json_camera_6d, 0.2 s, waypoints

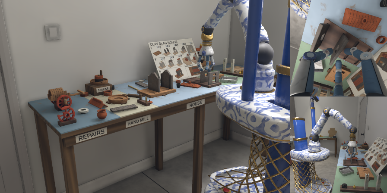R 391 -176 1711, 2 96 29, -60 -22 77, 35, tips 0 -25 147, 22 13 147, -22 12 146. Base. Camera 442, -3 -96 -29
{"arm": {"position": [0.391, -0.176, 1.711], "rotation": [-0.802, 0.189, -0.567, -0.597, -0.217, 0.772], "gripper": 0.035, "thumb": [0.000, -0.025, 0.147], "index": [0.022, 0.013, 0.147], "middle": [-0.022, 0.012, 0.146]}, "base": [0.000, 0.000, 0.000]}

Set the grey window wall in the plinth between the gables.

{"arm": {"position": [0.391, -0.171, 1.713], "rotation": [-0.801, 0.190, -0.567, -0.598, -0.218, 0.771], "gripper": 0.035, "thumb": [0.000, -0.026, 0.147], "index": [0.022, 0.013, 0.147], "middle": [-0.022, 0.012, 0.147]}, "base": [0.000, 0.000, 0.000]}
